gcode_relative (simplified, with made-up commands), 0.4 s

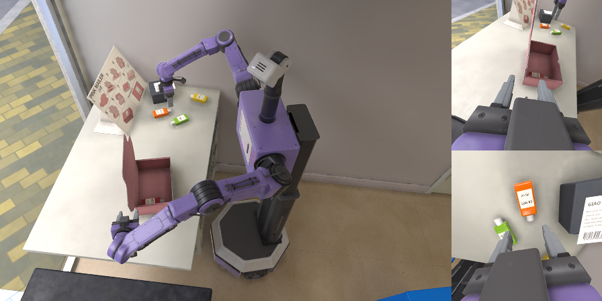R 436 -500 105, 1 1 -100, 19 -98 -1, 64. L 629 223 205, -2 -86 -50, -100 2 0, 50. Base. Camera 409 857 1394, -14 -60 -79, -98 17 5

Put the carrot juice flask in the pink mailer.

T1 G91 G1 X-0.8 Y-4.2 Z-17.0 A-0.3 B0.1 C0.1 S63.9
